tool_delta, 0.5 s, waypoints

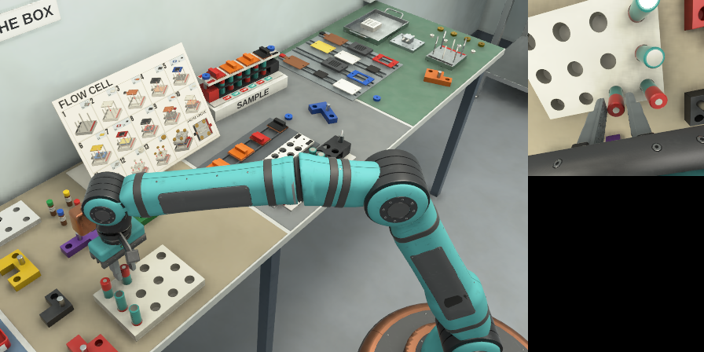R -280 963 725, 0 100 0, -67 0 -74, 27. Camera 1030, 2 68 73, 100 -3 0

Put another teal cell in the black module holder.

R500496463500500500485
